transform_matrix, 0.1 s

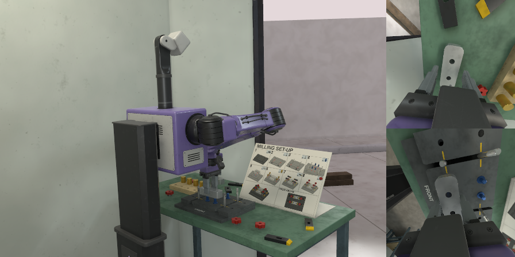R 282 -19 94, -1 0 -100, 100 0 -1, 44. L 619 278 50, 0 0 -100, -100 5 0, 60. Base. Camera -893 -1189 613, 67 73 -13, 73 -68 -4
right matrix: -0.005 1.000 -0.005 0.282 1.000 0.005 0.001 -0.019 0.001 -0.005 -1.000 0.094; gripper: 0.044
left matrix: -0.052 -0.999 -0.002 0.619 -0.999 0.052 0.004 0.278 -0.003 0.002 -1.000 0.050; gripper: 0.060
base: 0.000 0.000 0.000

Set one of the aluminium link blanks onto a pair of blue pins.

right matrix: 0.004 1.000 -0.005 0.283 1.000 -0.004 0.001 -0.020 0.001 -0.005 -1.000 0.092; gripper: 0.034
left matrix: -0.052 -0.999 -0.001 0.619 -0.999 0.052 0.003 0.278 -0.003 0.002 -1.000 0.050
